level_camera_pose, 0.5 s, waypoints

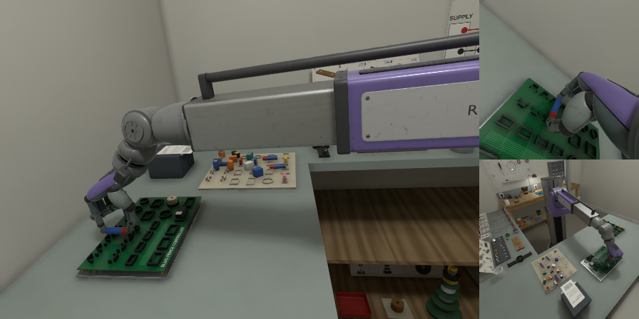R -288 326 498, 0 100 0, -99 0 14, 22, tips 15 17 122, 16 75 123, 7 33 70, -8 28 64, -17 31 56. Base. Camera 376, -4 38 93, 99 10 0
R428581374500600500401500514022t500500500i500500500m500500500r500500500l500500500 B500500500

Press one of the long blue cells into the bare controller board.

R427583374501600500401501516007t501519496i502482497m500500501r500500499l501500501
